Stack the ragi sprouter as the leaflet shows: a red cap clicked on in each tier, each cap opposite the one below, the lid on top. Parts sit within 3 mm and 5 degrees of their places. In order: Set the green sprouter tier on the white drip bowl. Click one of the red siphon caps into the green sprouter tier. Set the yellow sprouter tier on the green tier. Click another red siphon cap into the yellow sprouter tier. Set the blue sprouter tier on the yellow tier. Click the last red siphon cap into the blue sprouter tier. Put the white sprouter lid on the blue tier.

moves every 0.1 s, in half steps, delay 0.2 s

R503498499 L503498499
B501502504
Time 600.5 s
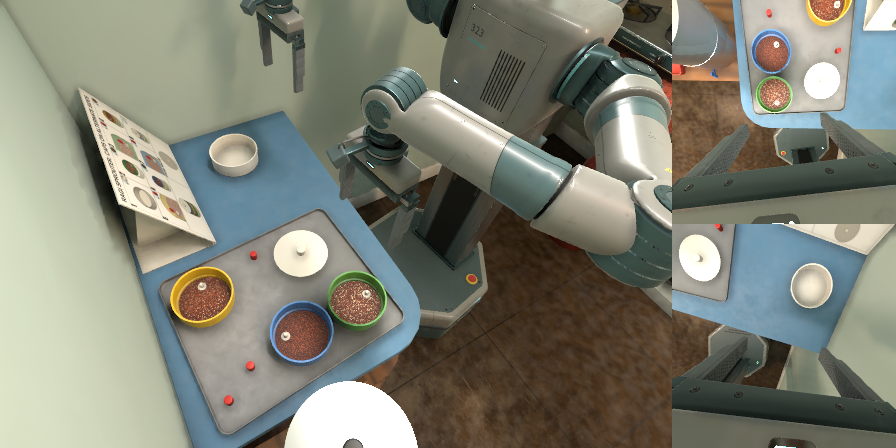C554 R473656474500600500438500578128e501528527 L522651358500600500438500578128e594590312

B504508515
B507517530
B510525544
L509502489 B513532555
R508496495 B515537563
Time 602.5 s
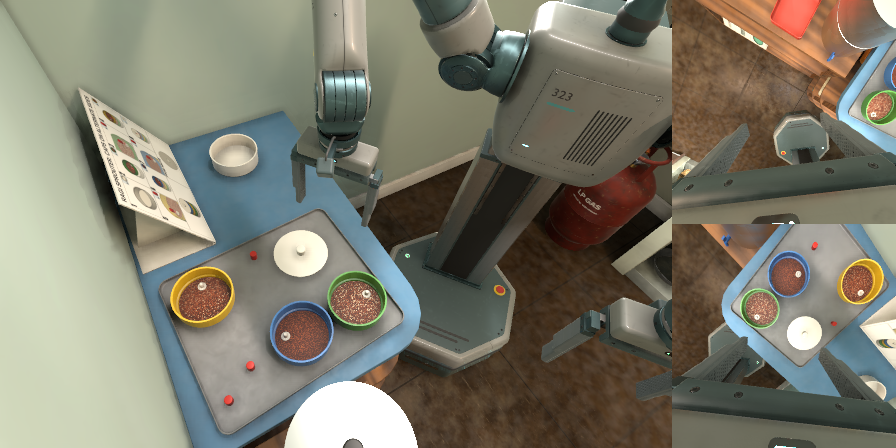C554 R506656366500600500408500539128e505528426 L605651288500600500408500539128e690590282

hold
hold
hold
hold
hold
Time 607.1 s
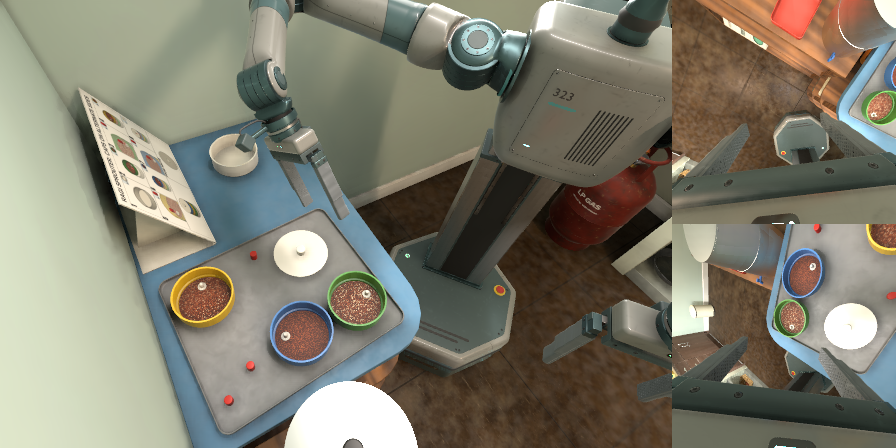C554 R503663370545582464448557563128e478602480 L605651288500600500408500539128e690590281

R543492454501482498500
R542488455500482500500e476524423 Le495502501
R541486457502482501500e475514420
R541482457502482504500e477502417
R540480459503482506500e481492414 Le500500500
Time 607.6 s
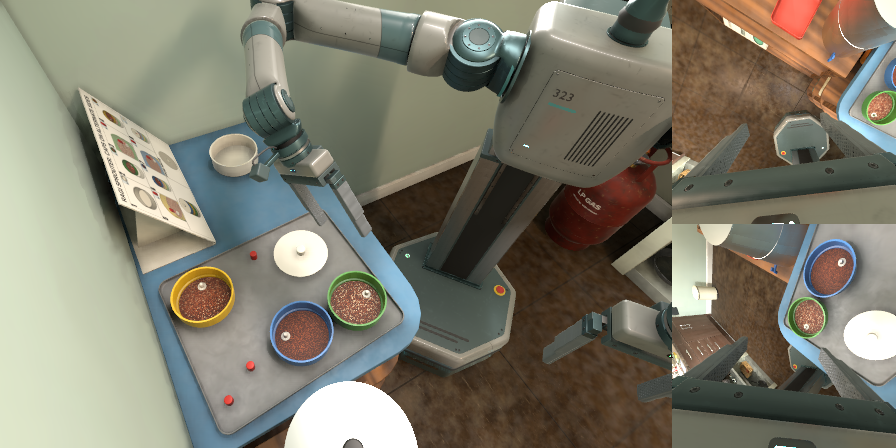C554 R512663360552580471442559556128e472611465 L605651288500600500408500539128e690590281

R534480462504482509500e485488419
R529478466505482512500e488478421 Le497500501
R527474470505484512500e492470423
R523474472505486515500e494466427
R520472474505486515500e498460429
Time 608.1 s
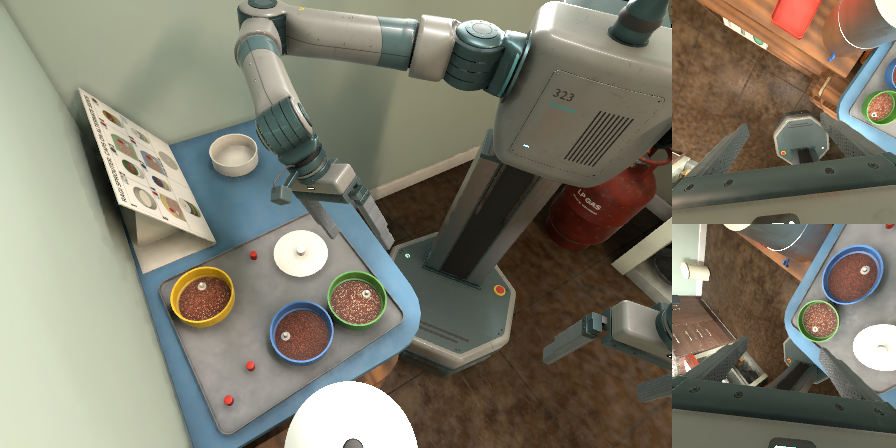C554 R520659351552583480431554549128e468609447 L605651288500600500408500539128e690589282

R516472477506486517500e500454433
R512470479505488519500e503448439
R508470482505490519500e507448441
R506468482505492519500e509446445
R504468486505492519500e511446451
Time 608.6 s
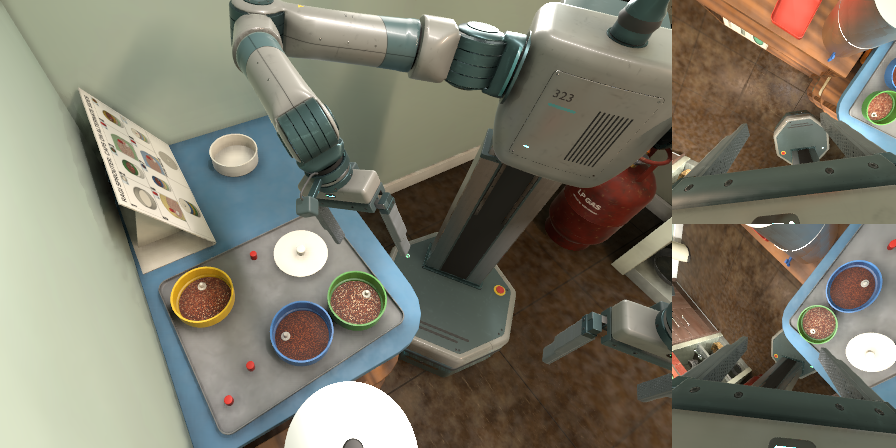C554 R523654345544589489422544543128e468599432 L605651288500600500408500539128e690589282

R500468488504492521500e513446454
R499468490504494521500e514446460
R496468491504496521500e517442463
R495468492503496518500e518442469
R494468494503498518500e519446472
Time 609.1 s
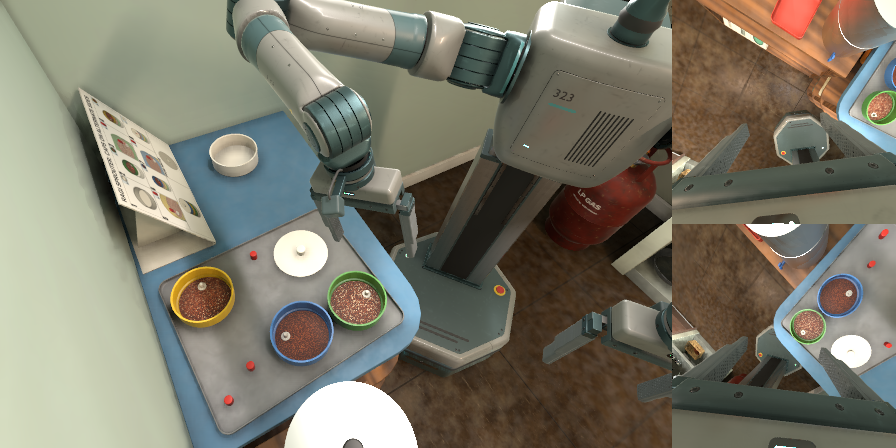C554 R524647341530595495413530539128e470587422 L605651288500600500408500539128e690589282

R493468496503498518500e520450474
R490470497503500518500e520450477
R492470498503500515500e518456481
R491472499503500515500e517460482
R493474500501500514500e518462485
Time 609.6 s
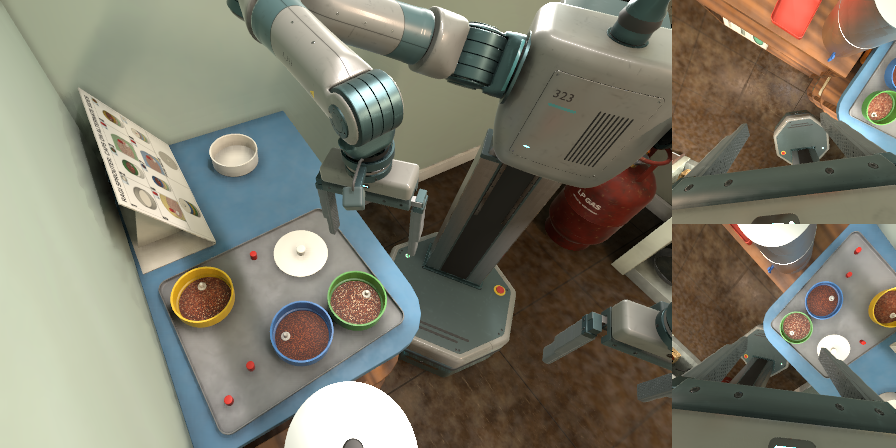C554 R522640339515599498409515538128e474575417 L605651288500600500408500539128e690589282

R493478500502500513500e517466487
R493478500501500510500e516470489
R495480501501500510500e513476489
R497484501501500510500e511480490
R497488501e508484491
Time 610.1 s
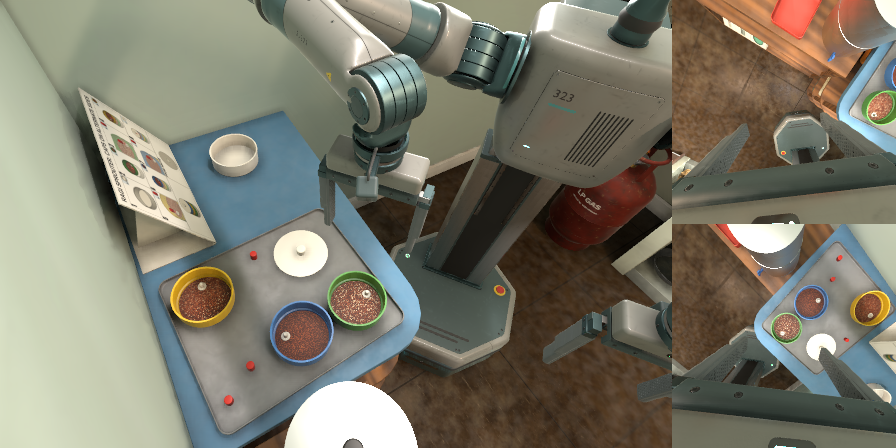C554 R519635339505600500408505538128e478567416 L605651288500600500408500539128e690589282

R499490502500500504500e507488492
R499492502
hold
hold
hold
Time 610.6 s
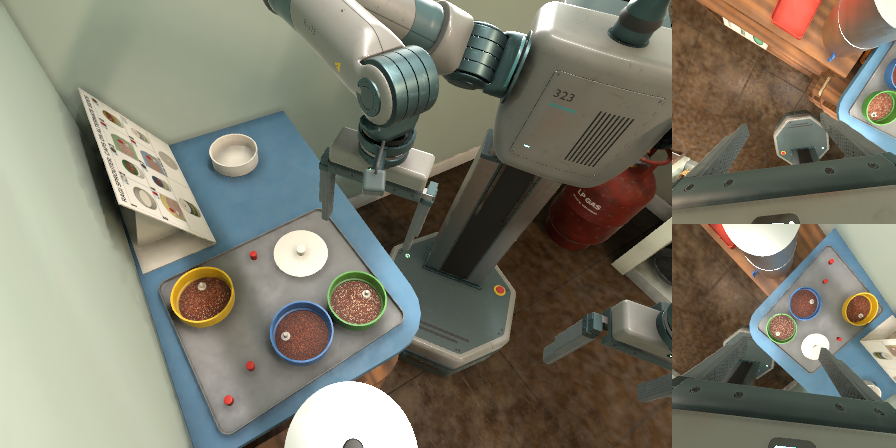C554 R518632339500600500408500538128e479563415 L605651288500600500408500539128e690589282

hold
hold
R505496503
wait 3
R503496502
R501498505
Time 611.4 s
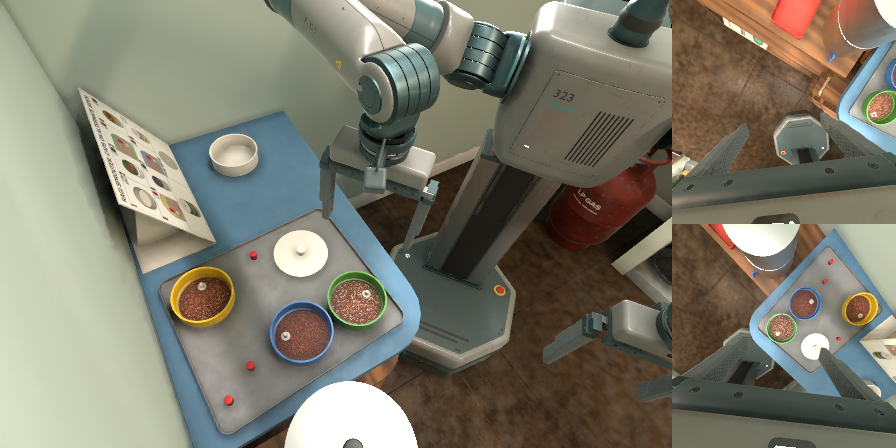C554 R518632339500600500408500538128e479563415 L605651288500600500408500539128e690589282

R496524511
R490558517
R487600522e478548506
R484630528e476558505
R483644529e476564505
R483648529
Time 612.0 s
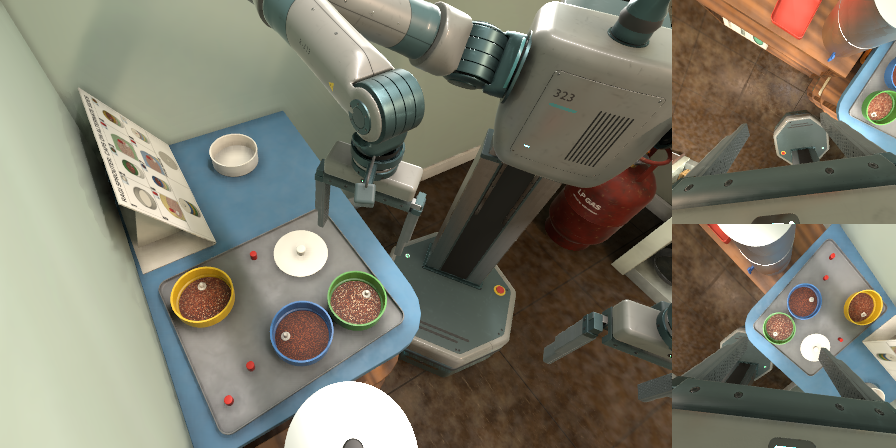C554 R516644342500600500408500538128e477568417 L605651288500600500408500539128e690589282

R483648529
R483648529500500500460
R484648528499500502460e485570489
R484648528499500502460e488564488
R484642528499500502460e490562489
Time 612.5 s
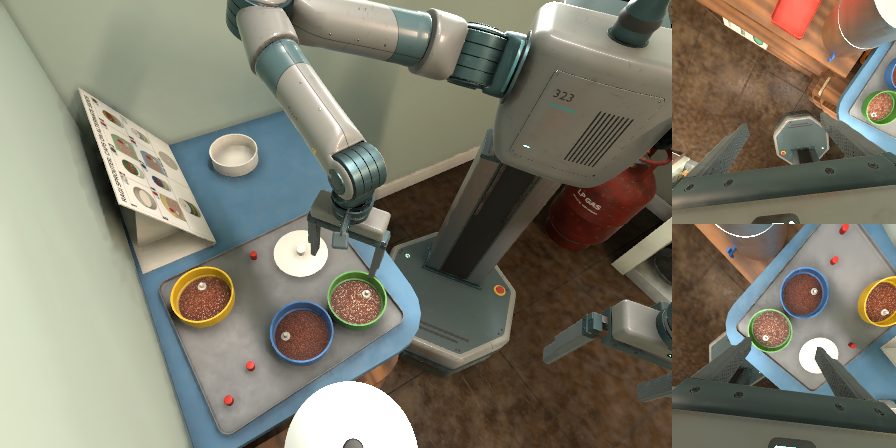C554 R512678348500600501408500538099e471584419 L605651288500600500408500539128e690589282

R485632526500500500460e492562486
R490604522500500500481e493558491
R493574517e495554497
R497540510e497538505 Le497510498
hold
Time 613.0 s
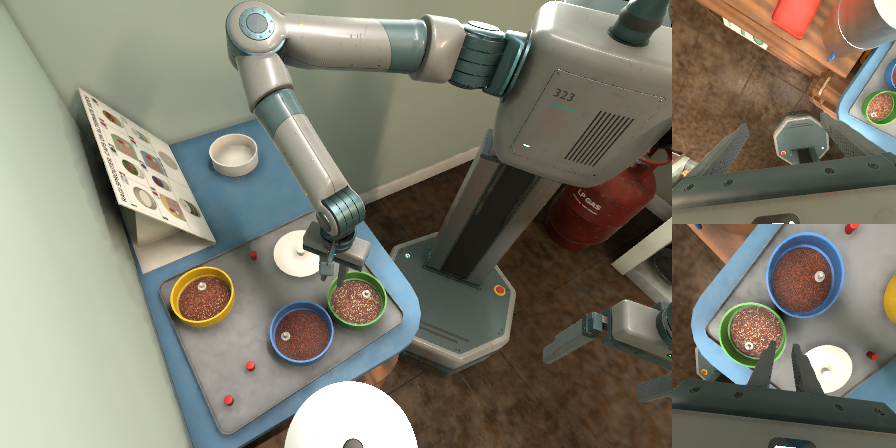C554 R508708353500600501408500538028e469598416 L605651288500600500408500539128e690589282

hold
hold
hold
R502510501e499518497
R502524501e497532501
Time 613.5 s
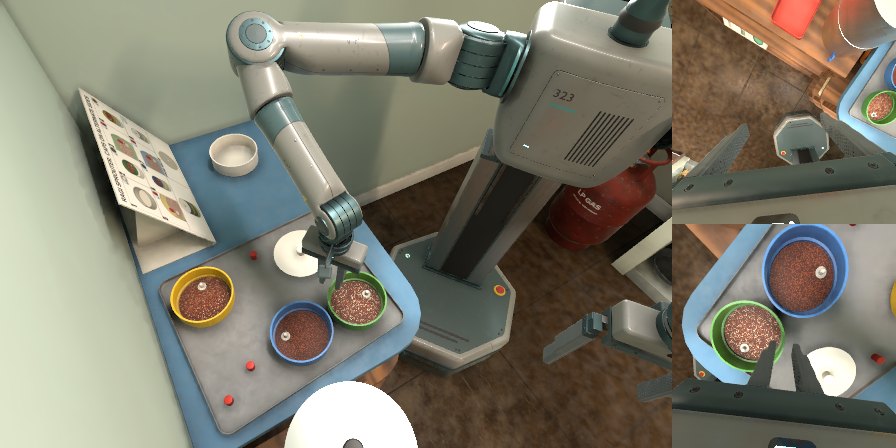C554 R507711354500600501408500538028e469603417 L605651288500600500408500539128e690590281

R503538502e498546499 Le498506499
R502542501e499546497 Le498504499
R502536501
R502526501497500501500
R504514500
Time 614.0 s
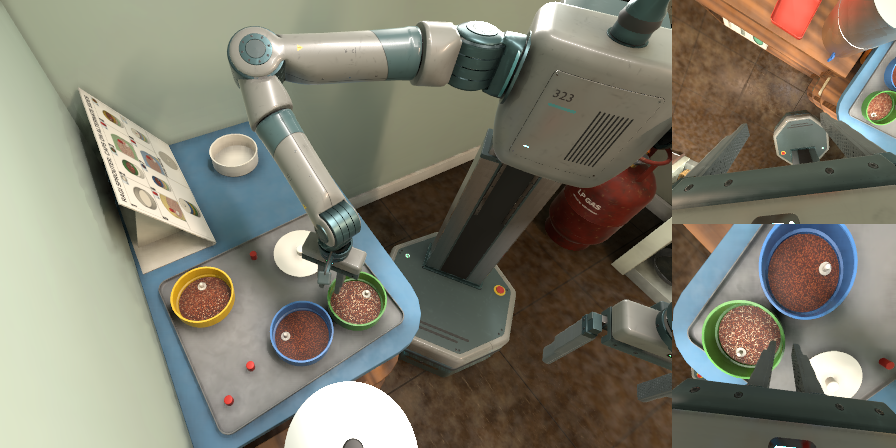C554 R507718354500600501408500538028e468610418 L605651288500600500408500539128e690590281

R503506499
hold
R502500501
hold
R503498502500500500472
hold
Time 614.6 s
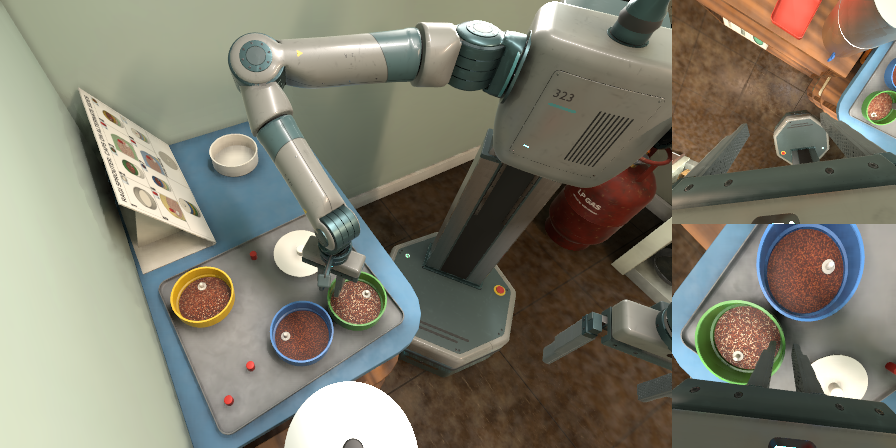C554 R507721354500600500408500538028e468612417 L605651288500600500408500539128e690590281

hold
hold
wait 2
R502480501
R501460503500502500500
R495438513500506500500
